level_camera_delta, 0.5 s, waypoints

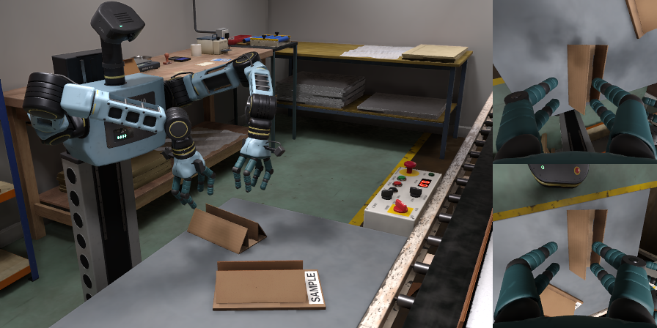R -145 569 1252, 15 97 18, 63 -24 74, 48, tips 19 -32 131, 19 32 131, -19 32 131, -19 -32 131. L 2 568 1317, -16 97 -18, -63 -24 -74, 48, tips 18 32 131, 19 -32 131, -19 -32 131, -19 32 131. Base. Camera 708, -1 36 93, 100 2 0

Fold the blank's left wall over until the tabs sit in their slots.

done
